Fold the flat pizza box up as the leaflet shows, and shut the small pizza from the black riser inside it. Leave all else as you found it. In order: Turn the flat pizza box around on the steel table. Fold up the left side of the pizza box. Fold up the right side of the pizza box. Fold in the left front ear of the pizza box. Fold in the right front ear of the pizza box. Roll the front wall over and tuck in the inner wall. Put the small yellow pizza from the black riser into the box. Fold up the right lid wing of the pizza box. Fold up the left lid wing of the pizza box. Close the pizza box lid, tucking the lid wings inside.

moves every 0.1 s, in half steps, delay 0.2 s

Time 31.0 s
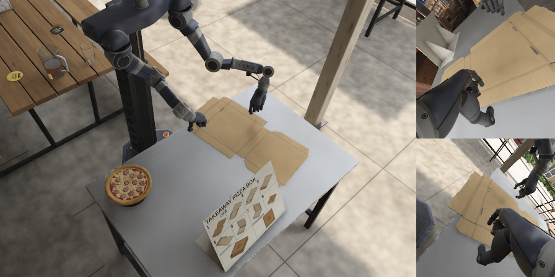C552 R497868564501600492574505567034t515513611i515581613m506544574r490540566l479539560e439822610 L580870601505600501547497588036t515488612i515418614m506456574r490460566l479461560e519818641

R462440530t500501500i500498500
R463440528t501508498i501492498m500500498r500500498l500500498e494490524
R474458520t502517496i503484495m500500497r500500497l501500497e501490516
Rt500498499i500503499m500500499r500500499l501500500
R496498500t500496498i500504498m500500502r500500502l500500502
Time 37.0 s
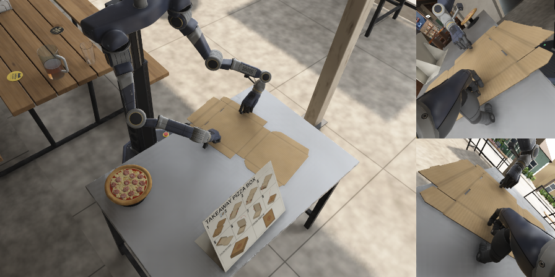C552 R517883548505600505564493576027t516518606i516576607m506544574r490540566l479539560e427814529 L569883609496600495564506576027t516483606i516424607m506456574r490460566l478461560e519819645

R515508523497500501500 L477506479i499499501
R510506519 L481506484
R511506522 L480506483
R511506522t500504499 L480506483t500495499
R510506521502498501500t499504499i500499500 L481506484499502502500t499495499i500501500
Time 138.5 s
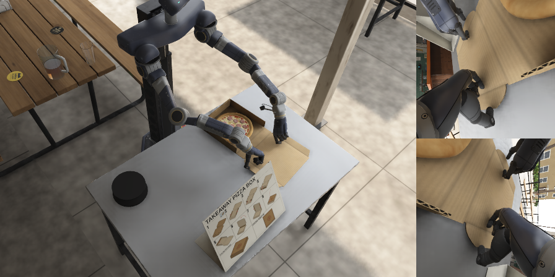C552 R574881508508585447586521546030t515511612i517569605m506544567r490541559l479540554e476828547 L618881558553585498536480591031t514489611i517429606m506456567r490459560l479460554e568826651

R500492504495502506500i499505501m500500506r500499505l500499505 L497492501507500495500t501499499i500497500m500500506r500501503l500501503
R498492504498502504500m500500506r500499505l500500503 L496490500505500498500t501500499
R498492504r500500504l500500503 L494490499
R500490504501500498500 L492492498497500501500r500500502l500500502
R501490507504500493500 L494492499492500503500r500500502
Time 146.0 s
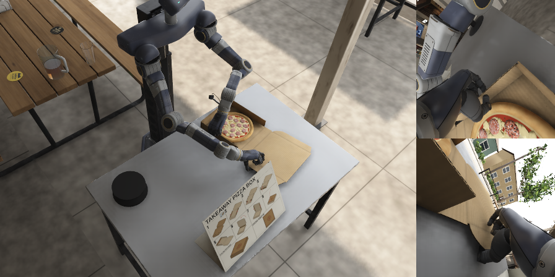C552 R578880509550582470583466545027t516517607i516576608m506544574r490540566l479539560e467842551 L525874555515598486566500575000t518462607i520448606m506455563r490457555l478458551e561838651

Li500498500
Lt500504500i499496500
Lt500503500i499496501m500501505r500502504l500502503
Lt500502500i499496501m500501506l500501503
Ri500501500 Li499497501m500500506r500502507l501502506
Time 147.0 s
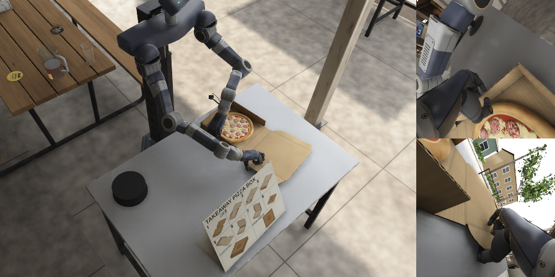C552 R578880509550581470583466545028t516517606i516577607m506544574r490540566l479539560e467842551 L525874555515598486566500575008t518469607i518437608m506456572r490459562l478460556e561838651

L499474502r500500502l500500502
L497452501t499503500i499497500
Ri500500501 L497442501t499503500i499497500r500501501l501500501
L504446502t499504500i499497500r500501501l501501501
L538468504497494496500i500497500
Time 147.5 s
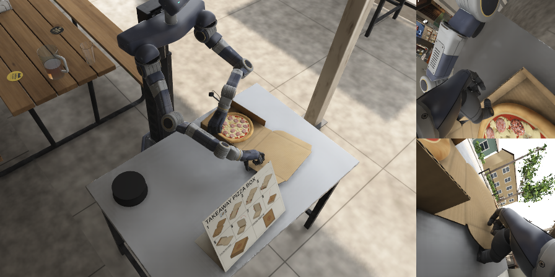C552 R578880509550581470583466545028t516517606i516577607m506544574r490540566l479539560e467842551 L524867555515598486566500575013t517473607i517433608m506456574r490459565l478460559e562836650

L576490506495490493500t500503500i500497500
Ri500499500 L595502509494488490500t500503500e519496537
L595504509494488490500t500504500i500497500
L595504509494488490500
L593504508494488490500t499503500i499496499
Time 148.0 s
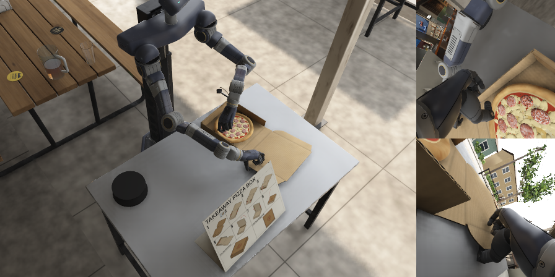C552 R578880509550581471582466545028t516517606i516576608m506544574r490540566l479539560e467842551 L541862556522596484560499580020t517478607i517429608m506456574r490460566l479461560e566833654

L593504508494488490500
L595504509494488490500t499502500i499496500
L595504509493488492500t500502500i500498500e510494521
L592506505493488492500t500504501i500496501
L593518490493486487500t499504502i499497502
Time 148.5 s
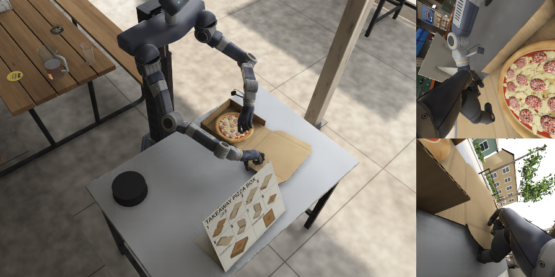C552 R578880509550581470582466545028t516517606i516576608m506544574r490540566l479539560e467842551 L568863557532593482551499586026t516481607i516424608m506456574r490460566l479461560e568834662

L593530472494486486500i499497502
L591538464494484486500t499504505i499496505
L584536465495484488500
L551520479496490491500
Lt500501501
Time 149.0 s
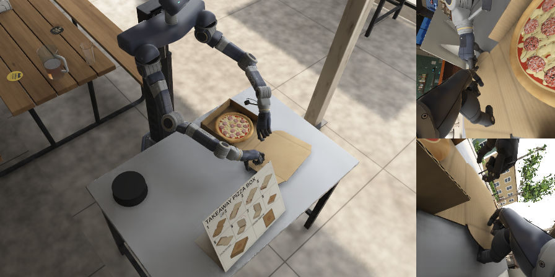C552 R578880509550581470582466545028t516517606i516576608m506544574r490540566l479539560e467842551 L594871552544588482539499592035t515487611i515418612m506456574r490460566l479461560e568833660

L497498501
hold
Ri500500499 L499504502
L501526503e496504498
R500498504499500502500 L503546506500498500500e492512498
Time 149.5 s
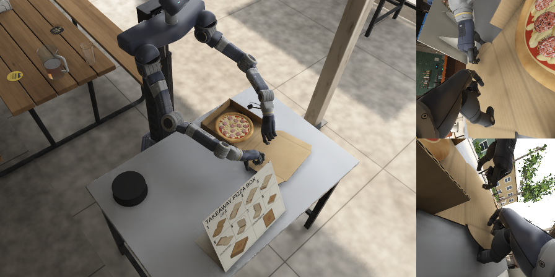C552 R578880509550581470583466545028t516517606i516576608m506544574r490540566l479539560e467842551 L599872550547587482536500593037t515488612i515417614m506456574r490460566l479461560e568832657

R508502506492498512500 L503544506e490514497
R513504509486496522500 L500532504
R512504511484498527500i500500501 L498528504i501501500
R509504509486500527500 L495532504
R509496509489500521500 L495532504
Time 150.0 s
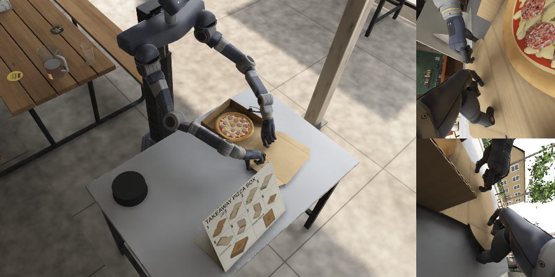C552 R579881510541584465585478548028t516517607i516576607m506544574r490540566l479539560e469839550 L600880550547586481535501594037t515489612i515418613m506456574r490460566l479461560e566835657

R510490512492500516500t500502499 Li501500502
R512482515 Lt503501501
R514476516e507484495 Li501499502
R519472524t498504497
R523472530499500497500t498505496 Lt505500501
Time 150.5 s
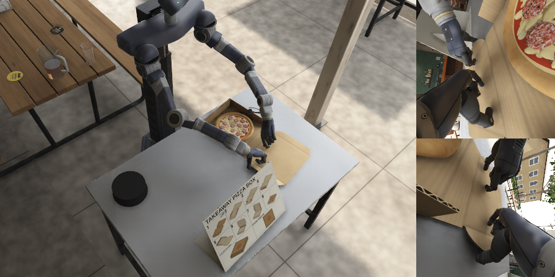C552 R579881510529587459587494549030t517515608i516576608m506544574r490540566l479539560e474833548 L600881550548586481535501594036t513489612i515419612m506456574r490460566l479461560e566835657

R529476535501500494500 Li501497502
R530484538504500493500t498505496
R532494539t499505496 Lt506500502
R529502535t499505496 Li501496502
R525508533 Lt507499502
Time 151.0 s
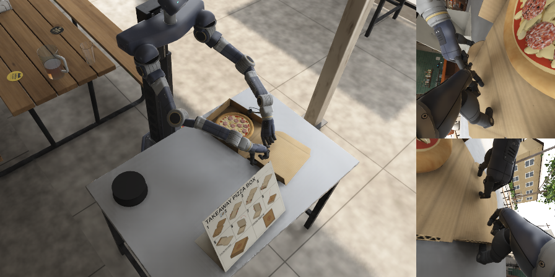C552 R584878515532586460587490549029t515516607i516576608m506544574r490540566l479539560e475833549 L600881550548586482535501594036t513489612i515420613m506456574r490460566l479461560e566835657

R519510528t503505495 Li501495502
R511496517 Lt508497501i501494502
R503478506t505504496 Lt508496501
R494470495 Lt509496501
R486470484t503499498 Li502494502
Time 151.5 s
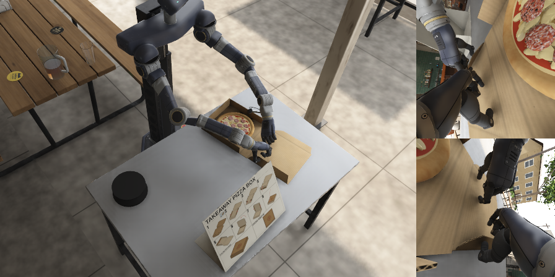C552 R587877518532586460586490549024t514521605i516576608m506544574r490540566l479539560e477832550 L601881550548586482535500594038t512491613i515419613m506456574r490460566l479461560e566835657

R477474475t502498499 Lt510496500
R473482470t501496500 Li502494502
R482492477t499495502 Lt511496500
hold
R499500497 Lt511496500
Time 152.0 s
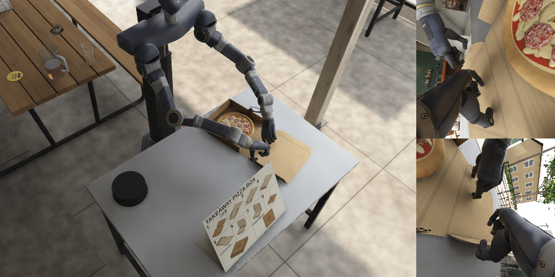C552 R582870513532586460587490549024t518521605i516576608m506544574r490540566l479539560e473831547 L601881551548586482535500594037t513489612i515418613m506456574r490460566l479461560e566835657

hold
R499498497 L491522500t511496500i501494502
R499484497t499499500 L491494500i501494503
R497470505t499500500 L495466502t506497500i500497501
R486472545503494504500i500499500e481498488 L521460516495498502500t498497499i500506498m500500499r500500499l500500499
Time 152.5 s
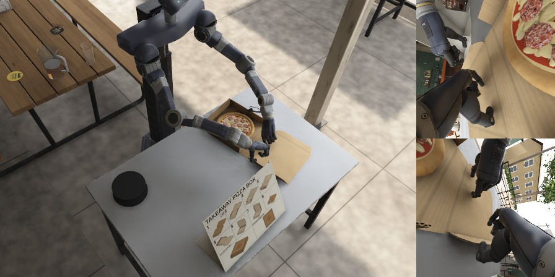C552 R582870513532586460587490549027t517518606i516576608m506544574r490540566l479539560e473831546 L601881551548586482535500594036t516488612i515417614m506456574r490460566l479461560e566835657

R475482588504488509500t500502500i500498500 L544468532488498505500t494494498i500513496m500500497r500500497l500500498
R469490608505486512500t500503500i500497499l500500499 L558482541486498506500t496488497i501518495l501500497
R471492609505486512500i500498500l500501500 L560486540487498504500t498501498i500501498m500500501r500500501l500500501
R473494608505486512500t501503500i501496499m500500499r500500499l500501499 L560488536487498504500t499500500i500500499m500500501r500499500l500499500
R473494605505488512500t501501500i500499500m500500501r499500500l500500501 L560490536487498504500t500497496i501503495m500500499r500499499l500499499e506498514
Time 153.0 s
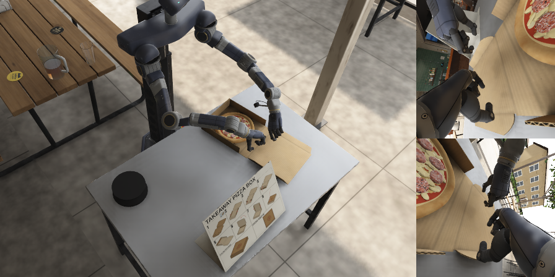C552 R577864531530589466583494556024t516520606i516574607m506544574r490540566l479539559e468833544 L610874556544586476534508594020t517478610i516429611m506456572r490460564l479461558e568834662

R471494604504486513500t501502499i501496499m500500499r500500499l500500499e503504504 L558488537487498504500t500495496i501505495m500500499r500500499l500499499
R473494605505486512500t500501500i500499501m500500501r500500501l500500501e509500505 L554488535487498503500t500500497i500500497m500500501r500500501l500500501
R480496604508488511500t500501500i500497500m500500499r501500500l501500500 L534496522489498503500t500506500i499494501r500500502
R488502602509488509500t500505500i501494499m500500497r500500497l500500498 L509504509492498503500m500500502r500500502
R491504599507488508500t500501500i500498500m499500500r499500500l501500500 L497510501495500502500t500504500i499496501
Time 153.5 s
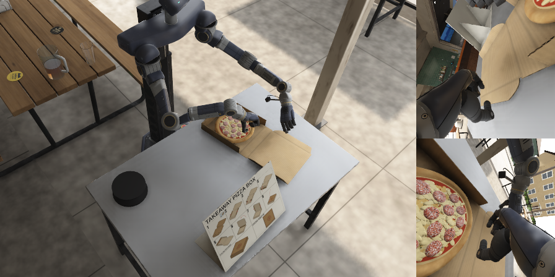C552 R570863560524593473576499565019t517523606i517570607m506544574r490540566l479539559e466836546 L626871565541585467532521592020t516477606i517429606m506456573r490460564l478460558e569835667

R490504598507488508500t500504499i500496499m500500499r500500499l500500499 L497510501495500502500
R489502600508488506500t500500501i499502501m500500502r500500502l500500501 L497508501495500502500
R489502600508488506500t501501501i500501501l500500501 L497508501493500501500
R490502598507488508500t501500500i500499500m500500501r500500501e532494521 L496508503493500501500
R491506592507490508500t500503500i500498500m500500501 L496508503495500502500
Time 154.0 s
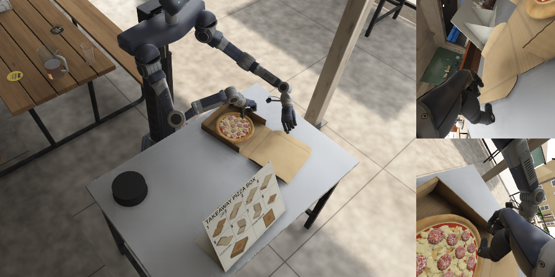C552 R568864588520596482568500573014t517526606i517567607m506543573r490540565l479539559e473838551 L627873565540583462531527591028t516482606i516423608m506456574r490460566l478461559e567837667

R494524555504494505500t500504499i501496499m500500499r500500499l500500499 L497512501495500502500
R497544519t500503500i500497500m500500501r499500500l501500500 L495518497495500502500
R498554499i500499500r500500501 L495520497496500503500
R496550498t501504498i501495498m500500499r500500499l500500499 L495518497497500501500
R496530498t500501500i500498500m500501500r501500500l500500501
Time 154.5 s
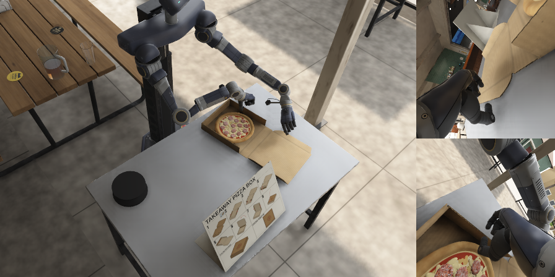C552 R567871603516598487563500578009t517529606i518564607m506543574r490540566l479539559e478839556 L627878565538582457530533589028t516482606i516423608m506456574r490460566l478461559e565840666

Rt500503499i500495499m500500499r500500499l500500499
Rt501509497i502491497m500500498r500500497l500500498 L497498501
Rt501511495i502489495m500500497l501500497
Rt501513494i502488494m500500497r500500497
R496502500t501507497i501494498m500500497r500500497l501501497
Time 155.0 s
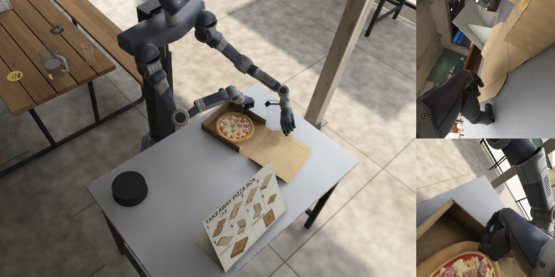C552 R567876603516598487563500578000t518536604i519556605m506544571r490540564l479539558e476842558 L626880565538582456530534589028t516482606i516423608m506456574r490460566l478461559e564841665

Rt501512494i502490495m500500497
Rt501511495m500500497r500500497l500500498
Rt501513494i502488494m500500497r500500497l500500498
Ri502487493m500500497l500500498
R496502498t502514492i503486492r500501498l500501498
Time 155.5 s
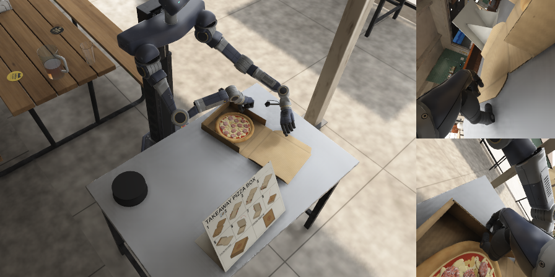C552 R567876603516598487563500577000t518539604i519554605m506544566r490540560l479540554e476842558 L626880565538582456531534589028t516482606i516423608m506456574r490460566l478461559e564841665

R496496498t502515492m500501498l500501498
R495488497
R496480495t502515491i503485491r499501499l500501499
R496476495t502516490i503484490
R495482497
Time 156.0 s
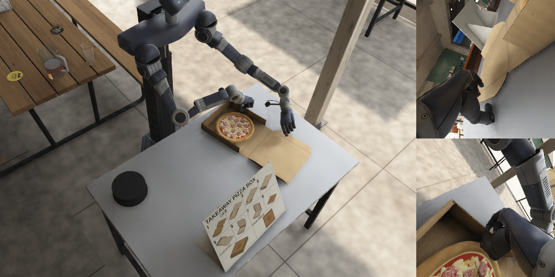C552 R567875603516598487563500578000t518540605i519554606m506545563r491541557l479541551e476842557 L626880565538582456530534589028t516482606i516423608m506456574r490460566l478461559e564841665

R496490498i503484489r500501499
hold
hold
hold
hold
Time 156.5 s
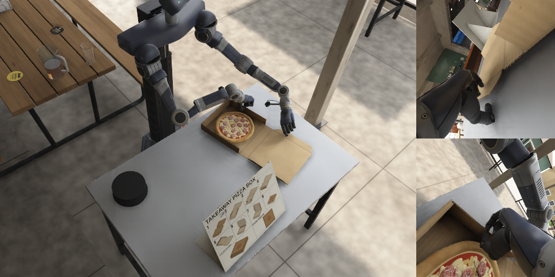C552 R566872602516598487563500578000t518539606i519553607m506545563r490542556l478542551e476841557 L626880565538582456530534589028t516482606i516423608m506456574r490460566l478461559e564841665

L494496499
R496498498
hold
hold
hold
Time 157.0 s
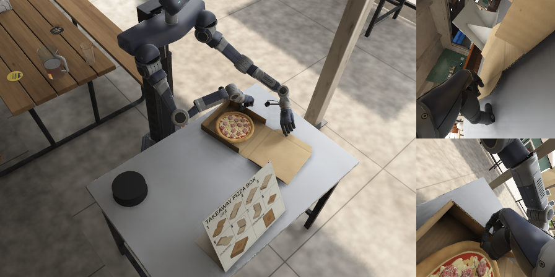C552 R566872602516598487563500578000t518539606i519553607m506545563r490542556l478542551e476841557 L626879565538582456530534589028t516482606i516423608m506456574r490460566l478461559e564841665

L488500489
L480502478
L472500472
L472498472
R497506501 L481498481
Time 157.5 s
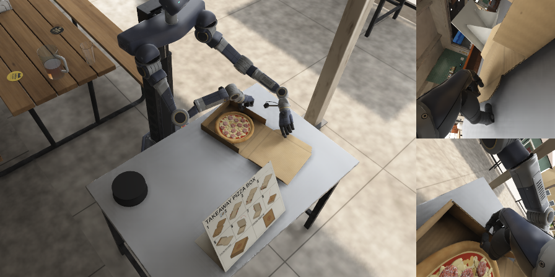C552 R566872602516598487563500578000t518539606i519553607m506545563r490542556l478542551e476841557 L624880562538582456530534589028t516482606i516423608m506456574r490460566l478461559e564841664

R497514501t501513492i502488492r500501500
Rt501505497i501495497 Lt501500500
R497502501t500499500i500501500r500499500
Rt500498500i500502500r500499500
Rt500497500i500503500
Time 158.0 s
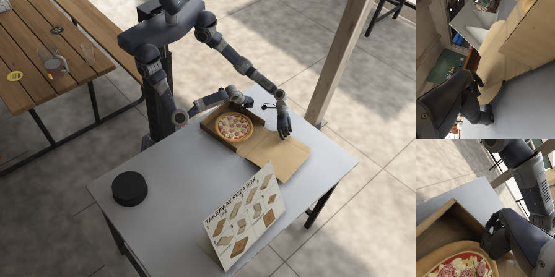C552 R566874602516598487563500578000t518539606i520553607m506545563r490543556l478542551e475842557 L621880558538582456531533589028t516483606i516423608m506456574r490460566l478461559e563842663

Ri500502500
Rt500496500i499503500
Ri499504500m500499505r500500503l500500503
Rm500499506r500499504l500499503
Rt499499500m500500506r500499507l501498506 Lt502500500
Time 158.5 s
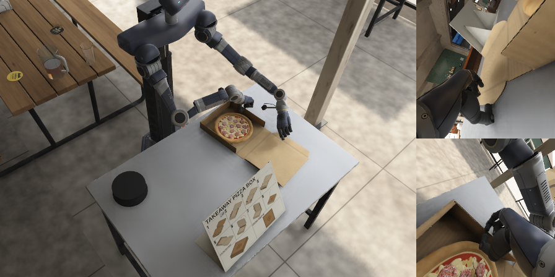C552 R566874602516598487563500578001t518535606i519557607m506545563r490542556l478542551e475842557 L621880558538582456531534589028t516483607i516423608m506456574r490460566l478461559e563842663

Rt499497500i499504500m500500506
Rm500500505r500499504l500500503
Rm500499504r500500502l500500502
Rm500500502r500500502l500500502
R497494501t500497500i500503500m500500501
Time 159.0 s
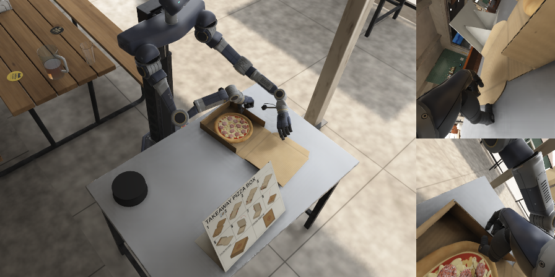C552 R566874602516598487563500578007t517531606i518563607m506544572r490540564l479540557e475842557 L621880558538582456531533589028t516483607i516423608m506456574r490460566l478461559e563842663

R499474502e508486493
R499452502t500496500i499504500l500499501e514476489
R499442502t500496500i499503500e517472489
R499444497t499495500i499504500
R502468461497506496500
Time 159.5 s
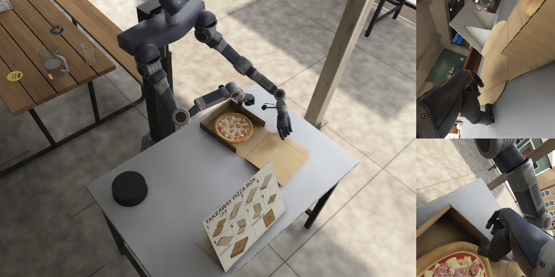C552 R567868602516598487563500577013t517528606i517567607m506544574r490540566l478539560e477839556 L621880558538582456531533589028t516483607i516423608m506456574r490460566l478461559e563842663

R506490424495510493500t499496500i499504500
R509502405493512492500i500502500
R509504404493512492500t500497500i500503500
R509504405492512494500
R509504405490512493500t500497500i500503500e477494479
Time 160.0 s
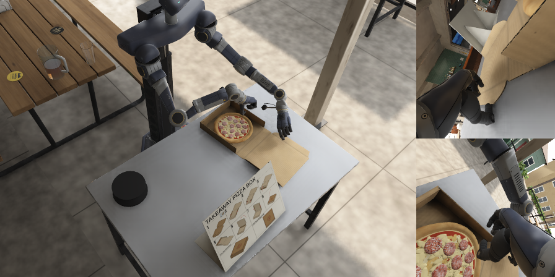C552 R569862586520596481569500573021t516522606i517572608m506544574r490540566l478539560e475837551 L621880558538582456531533589028t516483607i516423608m506456574r490460566l478461559e563842663

R509504405491512491500e479492480 Lt501500499
R509504405493512492500t499497501i499503500
R510502406493512492500
R512504407491512491500t499496502i499504502
R526518410488514492500t500496502
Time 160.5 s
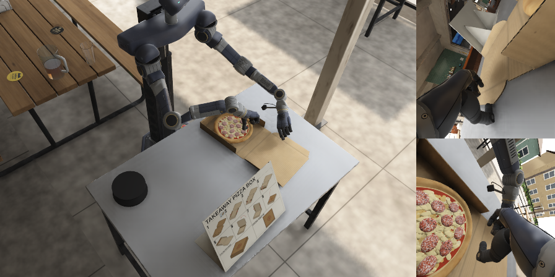C552 R572864559523593472577500564026t516518606i516575608m506544574r490540566l478539560e468836546 L621880558538582456531533589028t516483606i516423608m506456574r490460566l478461559e563842663

R542532414488514492500i499503502
R552538417488514492500t499496504i499504504
R549536422488516492500t499497504
R529522452492510494500
Rt500499501 Lt500501500
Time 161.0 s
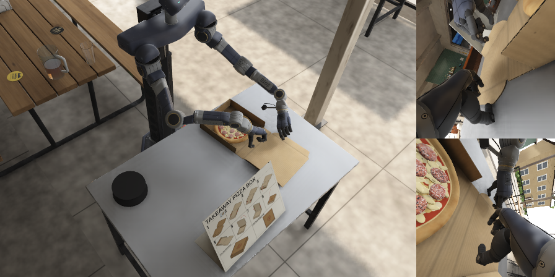C552 R582871534525588461584500554035t515513610i515581612m506544574r490540566l478539560e471834547 L621880558538582456531533589028t517482606i516423608m506456574r490460566l478461559e563842663

hold
hold
hold
hold
R501498503 L499500502
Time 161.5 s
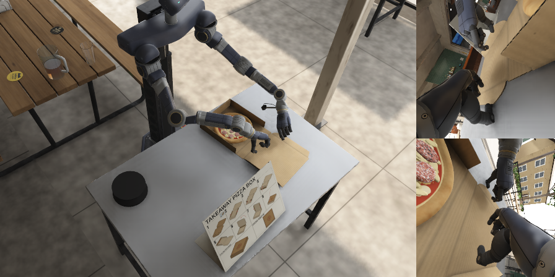C552 R584873530526587458586499551037t515511612i515582613m506544574r490540566l478539560e474833548 L621880558538582456531533589028t516483606i516423608m506456574r490460566l478461559e563842663

R500498504
hold
L499500502
hold
hold
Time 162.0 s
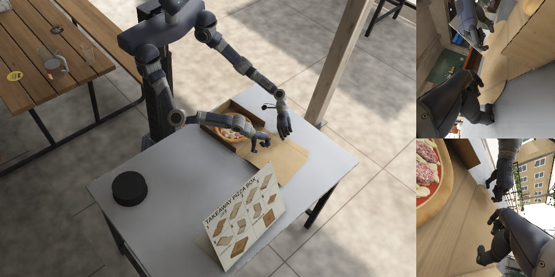C552 R585873531526587458586499551037t515511612i515582613m506544574r490540566l478539560e474833548 L621880558538582456530533589028t516483606i516423608m506456574r490460566l478461559e563842663

R499476502e504484493 L511494510492506503500
R495454506t501503496i501497496 L519490515486512506500
R475460535503496504500t500505499i501495499l501500499 L515490510486510506500
R455478565508492506500t501503496i501497495l501500500 L503494504489504503500
R445486580512490508500t500503500i500497500l500500499 L498494504493500501500
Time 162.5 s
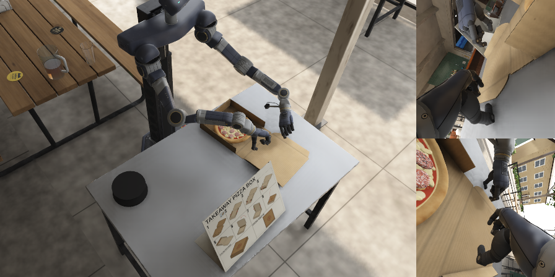C552 R584867532526587458586500552034t516513610i515580611m506544574r490540566l478539560e474831547 L624879560533580450534540585028t516483606i516423608m506456574r490460566l478461559e563840661

R443488581512490508500t500508499i501492498m500500497r500500497l500500498e473518495 L496496503495500502500
R444490582512490508500t501504498i501497499m500500501r500500501l500501500e476514494 L496496503495500502500
R449492582511490510500t500502499i500499499m500499500r499500500 L497496501495500502500
R467496589511488510500t501508496i501493496m500500499r500500499l500501499
R487500599509488509500t500502498i500497499m500500501r500500501l500500501
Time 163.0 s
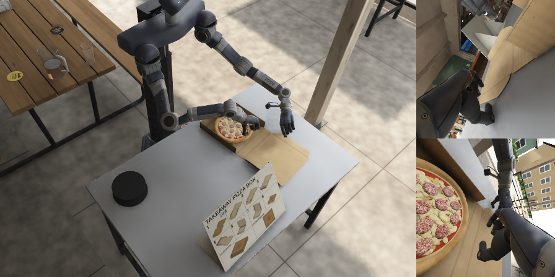C552 R570863554523592469580500559023t516520608i517573608m506544573r490540565l479539559e466836545 L624878560531577444534546582028t516483606i516423608m506456574r490460566l478461559e563841660

R497502602509488509500i501496498m500500501r500500501l500499500 Lt499500500
R497502602508488506500t501505498i501494498m500500498r500500498l500500499
R496502599508488506500t500499500i500499500m500500501r500500501l501500500
R495502601508490506500t501504500i501496500m500500499r500500499l501500499
R496502599508490506500t500500501i499502502m500500502r500500502l500500501e535494523 Lt501500500
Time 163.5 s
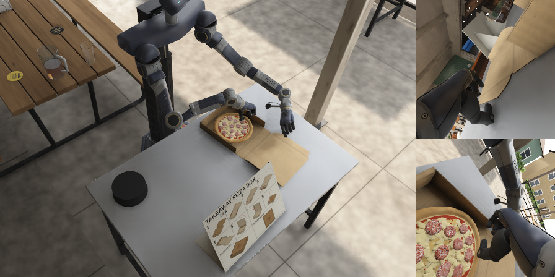C552 R567864581519596479573500568015t517525605i518566605m506544572r490540564l478539558e470838549 L624878560531577444534547582028t515483606i516423608m506456574r490460566l478461559e563841660

R495508592508490506500t500503500i500498500m499500500r499500500
R496524556504492505500t500501500i499499501m500500501r500500501l500500501
R496544521t500502500i500497500
R497552501t501508498i501492498m500500498r500500498l501500498
R499548497t500502500i500499500m500500501r500500501l501500500
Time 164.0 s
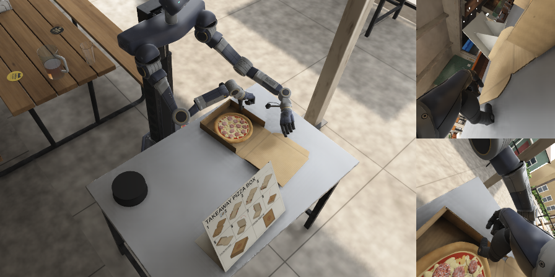C552 R567868602515598485567501574012t517527606i517566607m506543574r490540566l478539559e477838555 L624878560531577444534547582028t516483606i516423608m506456574r490460566l478461559e563841660

R496530498t501507498i501494498m500500499r500500499l500500499
R496510500t500499502i499502502m500500502r500500501l500500501
Rt500501500i500496500m500500501
Rt501506497i501492497m500500498r500500497l500500498
Rt502513494i503486493m500500497l501500497
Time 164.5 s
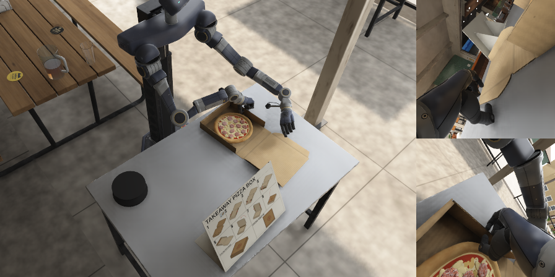C552 R567876602516598485567500574004t518533605i518561607m506543572r490540565l479539559e475843557 L624878560531577444534547582028t516483606i516423608m506456574r490460566l478461559e563841660

Rt501511495i502490495m500500497
Rt501511496i501492497m500500497r500500497l501501498
Rm500500497l501500498
Rt502512494i502490495m500500497r500500497l500500498
R498502499t502512492i502489493m500500497r500500497l500500498 Lt501500500
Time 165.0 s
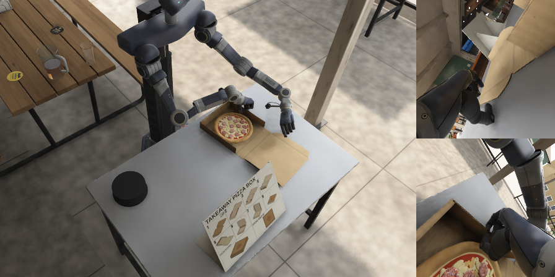C552 R567876602516598485567500574000t518538604i520553604m506544568r490540561l479540556e475843557 L624878560531577444534546582028t516483606i516423608m506456574r490460566l478461559e563841660

R498492499t502515491i503486492m500500497l500500498
R496478498r500501498l500501498
R496466495t502516491i503486492m500501498r500501498l500501498
R496466495t502517490i503485491
R496478498
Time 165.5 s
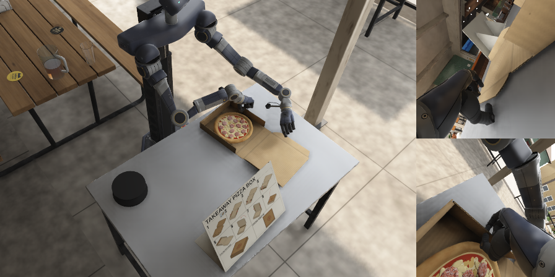C552 R567874602515598485567501574000t518538605i519553606m506544564r490540558l479540552e475842557 L624878560531577444534546582028t517483606i516423608m506456574r490460566l478461559e563841660

Rt502517489i503485490r499501499l500501499
R497496501
hold
Rt502518488i503485489r500502499
hold
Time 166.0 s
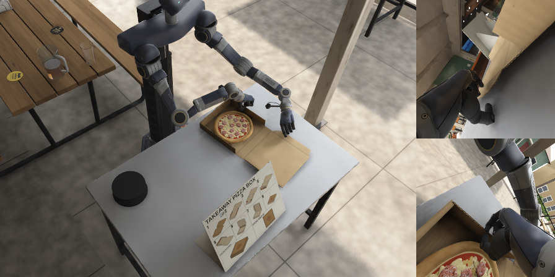C552 R566870601516598485567500574000t518538606i520552607m506545563r490541556l478542551e476841556 L624878560531577444534546582028t517483606i516423608m506456574r490460566l478461559e563841660

R496496500 Lt499500500
L495498502
hold
hold
hold
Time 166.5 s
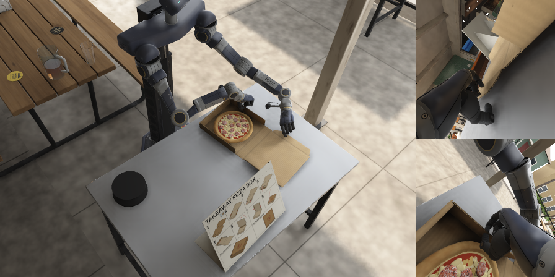C552 R566870601516598486567500574000t518538606i519552607m506545563r490543555l478542551e476841556 L624878560531577444534546582028t516482606i516423608m506456574r490460566l478461559e563841660

R496498500500502500500 L484500487t501500500
L473500475
L466500469
L468500470
R497502501 L478500482
